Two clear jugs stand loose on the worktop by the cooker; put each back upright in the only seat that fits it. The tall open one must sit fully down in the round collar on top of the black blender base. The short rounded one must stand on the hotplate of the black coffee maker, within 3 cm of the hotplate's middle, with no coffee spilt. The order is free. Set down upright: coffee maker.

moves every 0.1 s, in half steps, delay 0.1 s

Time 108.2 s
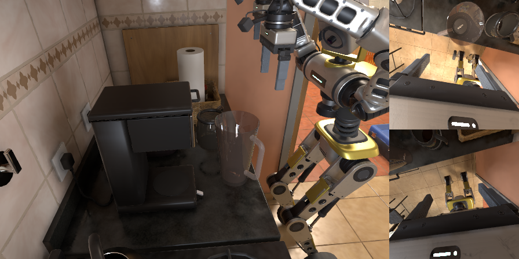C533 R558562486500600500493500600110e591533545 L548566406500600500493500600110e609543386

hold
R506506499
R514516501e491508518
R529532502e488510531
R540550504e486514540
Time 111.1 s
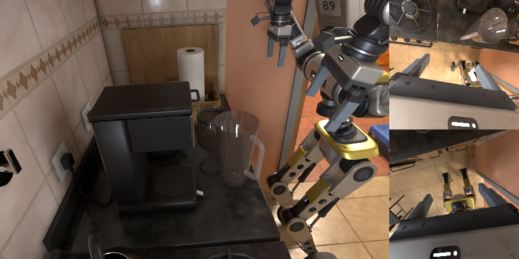C533 R573580487500600500493500600110e587537557 L565570367472595516504484599110e638555368

L510564459512522520500e532572466
L500568474509528520500e519572469
L489568488509530520500e507574472
L478564503508532522500e499572476
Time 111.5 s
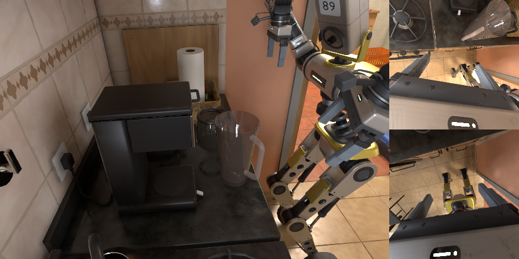C533 R573580487500600500493500600110e587537557 L566584360462588530525478594110e646571361

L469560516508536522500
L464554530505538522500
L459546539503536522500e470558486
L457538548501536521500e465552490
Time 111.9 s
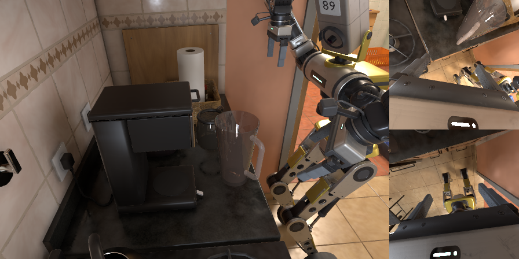C533 R573580487500600500493500600110e587537557 L559596364459579545552480583110e644585357

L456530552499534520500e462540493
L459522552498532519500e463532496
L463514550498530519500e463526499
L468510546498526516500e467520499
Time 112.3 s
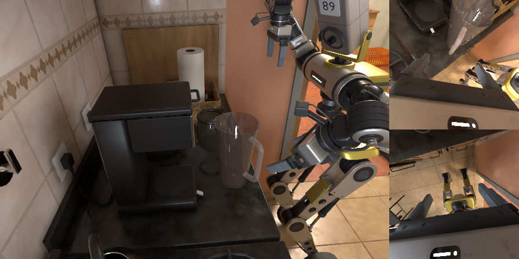C533 R573580487500600500493500600110e587537557 L550602375460573555573490567110e636595355

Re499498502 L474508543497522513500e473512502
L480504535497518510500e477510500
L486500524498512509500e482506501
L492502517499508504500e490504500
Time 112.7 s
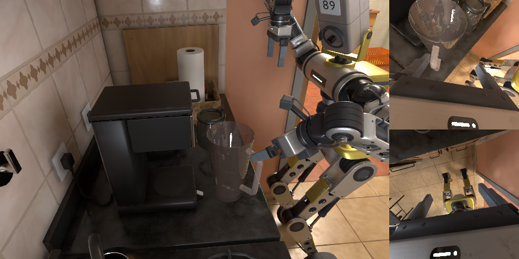C533 R573580487500600500493500600110e587537557 L545603383462571559583498555110e629598355

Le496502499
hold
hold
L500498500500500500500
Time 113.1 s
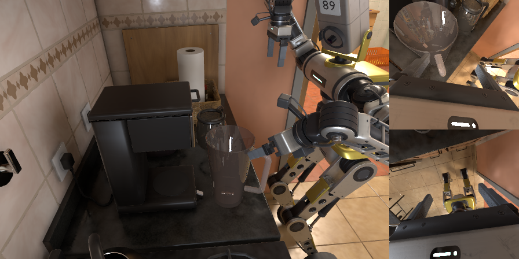C533 R573580487500600500493500600110e587537557 L544603384462571560585500553110e628599355

hold
L500498497500496500500
L501500493500490500500
L503500487499482502500
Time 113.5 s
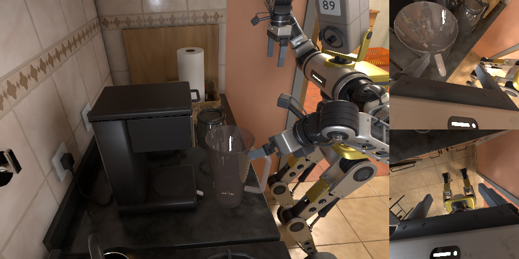C533 R573580487500600500493500600110e587537557 L544603384461571559583500555110e628599355

L507500482500472500500
L510500475500464500500e561470500
L511500470500458500500e563472504
L508498471502458501500
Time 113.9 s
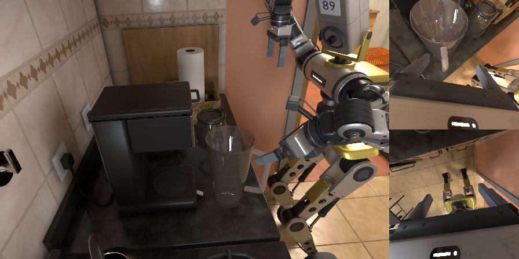C533 R573580487500600500493500600110e587537557 L546603380449571549570500572110e638594355

L507498475502464501500
L506502479500474500500
L506502487498482499500
L503500492500490500500
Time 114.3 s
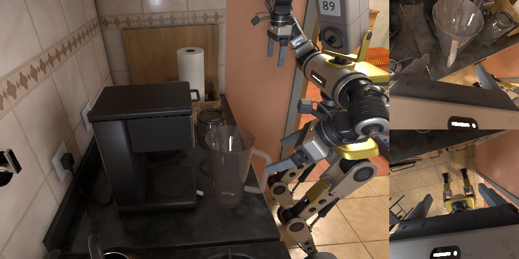C533 R573580487500600500493500600110e587537557 L547603375439571536550500586110e648589357

hold
hold
L492508504498500499460
L485518509498500499460
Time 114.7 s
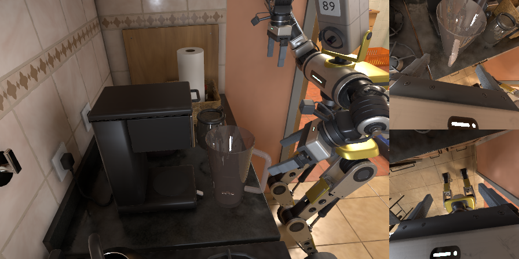C533 R573580487500600500493500600110e587537557 L547603374438570534548500588105e650588357

L476528514500500500476
L469536516
L464542520
L461544523
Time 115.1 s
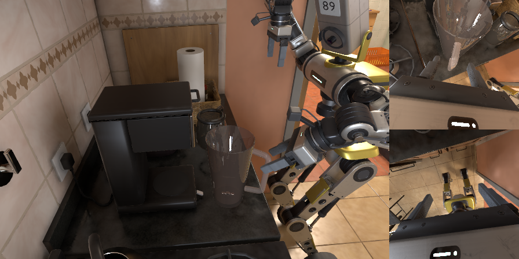C533 R573580487500600500493500600110e587537557 L542610377438571534548500588066e646590356

L465540521
L472532516
L478524511
L484516508500500500460
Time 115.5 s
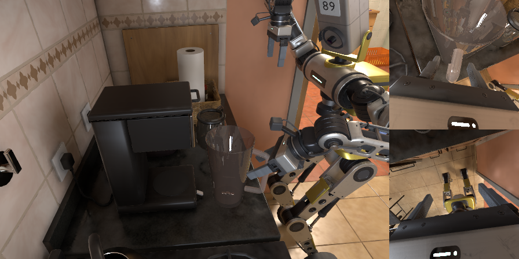C533 R573580487500600500493500600110e587537557 L535617381438571534548500588066e640593355

L492508504500500500460
L499502502500500500460
L502500501500500500474
hold
